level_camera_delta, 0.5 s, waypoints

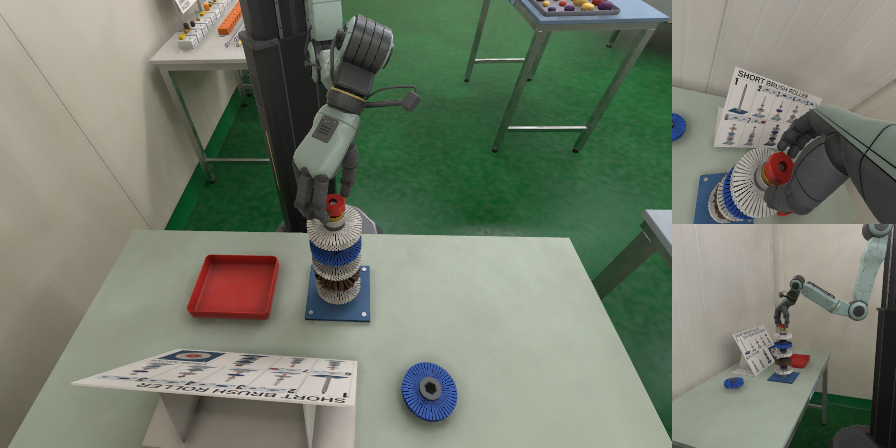R -24 448 446, 1 100 0, -63 0 -78, 55, tips 19 19 149, 31 93 150, 8 94 150, -13 48 79. Base. Camera 783, -3 75 66, 100 4 0

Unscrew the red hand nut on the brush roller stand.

R500500499500569501483t500508500i500490500m501490500r500500499 B500500500
